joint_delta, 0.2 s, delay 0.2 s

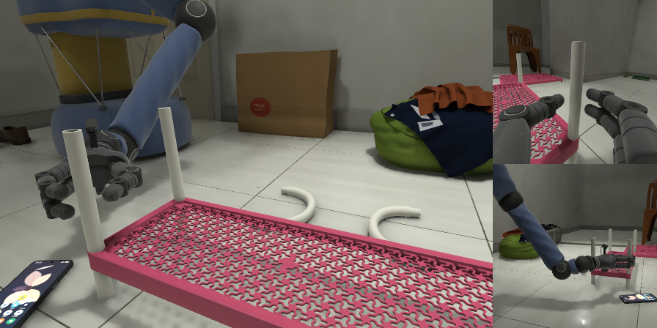R joints 54 -14 131 86 -67 -24 35, 697 -675 164, 74 -67 -1, -67 -74 -1, 37, tips 0 -31 176, 15 29 178, -15 29 178. Torso joints 198. Camera 1091 -924 340, -45 83 -31, 88 47 -3

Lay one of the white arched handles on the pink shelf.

R589448525664576386572521t500489500i500510500m500510500
